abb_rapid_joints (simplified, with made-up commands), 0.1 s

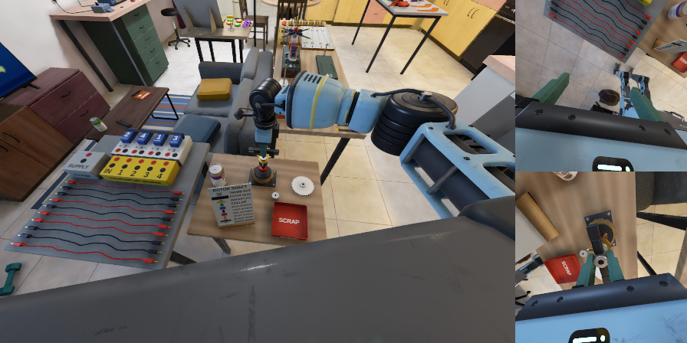R joints 106 19 -94 72 -95 82 -21, 580 -103 186, -1 0 -100, 96 -27 -1, 21. L joints 43 118 7 117 126 -100 27, 309 430 510, 0 0 -100, 0 -100 0, 110. Torso joints 432. Base. Head -9 55. Camera 171 -12 651, 56 -9 -82, -16 -99 0
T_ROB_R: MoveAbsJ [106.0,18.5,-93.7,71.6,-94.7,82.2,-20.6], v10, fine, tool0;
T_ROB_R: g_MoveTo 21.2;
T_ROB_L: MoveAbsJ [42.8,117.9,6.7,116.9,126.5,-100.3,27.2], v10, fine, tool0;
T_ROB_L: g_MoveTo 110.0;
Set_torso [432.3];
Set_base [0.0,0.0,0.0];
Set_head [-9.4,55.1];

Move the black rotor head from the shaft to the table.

T_ROB_R: MoveAbsJ [108.5,21.9,-92.7,77.2,-93.4,84.7,-21.7], v300, fine, tool0;
T_ROB_R: g_MoveTo 10.0;
T_ROB_L: MoveAbsJ [42.8,118.0,6.8,117.0,126.6,-100.3,27.3], v10, fine, tool0;
Set_base [0.0,-0.2,0.0];
